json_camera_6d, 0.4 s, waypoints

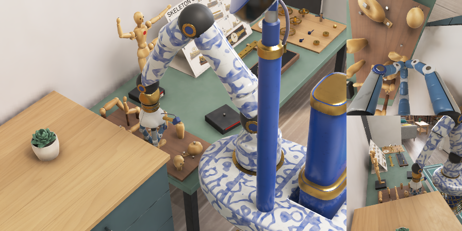R -63 86 1867, 7 76 65, -80 43 -42, 4, tips 0 -8 146, 10 5 146, -10 5 146. Base. Camera 2121, -8 -75 -65
{"arm": {"position": [-0.063, 0.086, 1.867], "rotation": [0.598, 0.492, -0.633, -0.799, 0.433, -0.418], "gripper": 0.004, "thumb": [0.000, -0.008, 0.146], "index": [0.010, 0.005, 0.146], "middle": [-0.010, 0.005, 0.146]}, "base": [0.000, 0.000, 0.000]}

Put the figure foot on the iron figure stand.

{"arm": {"position": [-0.001, 0.020, 1.871], "rotation": [0.218, 0.622, -0.752, -0.973, 0.199, -0.117], "gripper": 0.000, "thumb": [0.000, 0.000, 0.142], "index": [-0.003, -0.001, 0.139], "middle": [0.002, -0.001, 0.139]}, "base": [0.000, 0.000, 0.000]}
